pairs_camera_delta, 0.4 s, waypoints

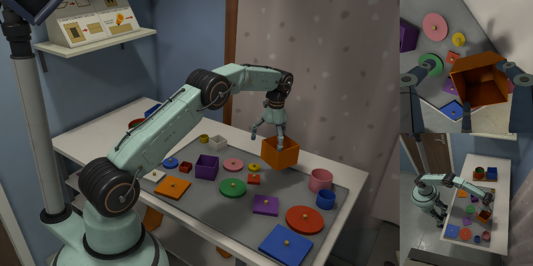R 284 27 1261, 1 86 51, 95 15 -26, 123, tips 0 -71 147, 59 35 147, -59 35 147. Base. Camera 862, -2 -86 -51

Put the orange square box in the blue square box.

position x=-1 y=+0 z=+0 rotation rx=+0.0 ry=+0.1 rz=-0.1 grip=+19 index index_x=+24 index_y=+4 index_z=-7 middle middle_x=-22 middle_y=+4 middle_z=-7 | base forward=+0 left=+22 turn_left=+0.0
